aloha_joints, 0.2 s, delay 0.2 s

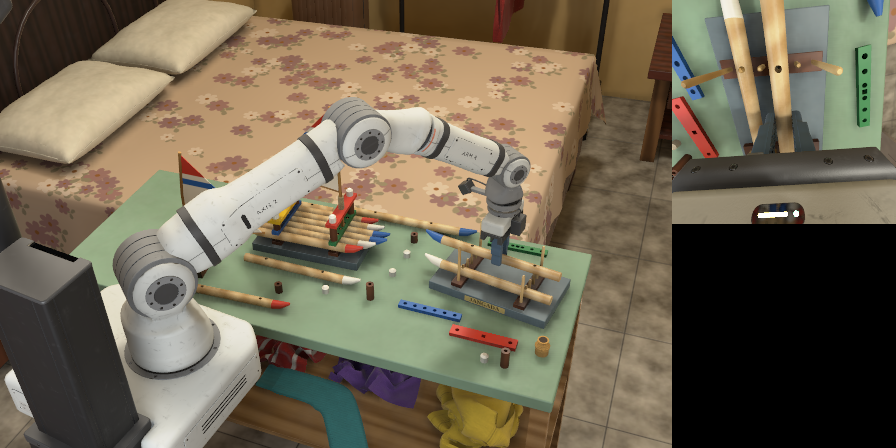R joints 34 64 60 0 56 -120, 645 -387 76, 0 0 -100, 100 -7 0, 19. Torso joints 568. Camera -648 -779 1154, 69 42 -59, 48 -87 -6
[0.585, 1.118, 1.056, 0.003, 0.970, -2.092, 0.17, 0.568]

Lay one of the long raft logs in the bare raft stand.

[0.585, 1.145, 1.049, 0.003, 0.950, -2.092, 0.00, 0.568]
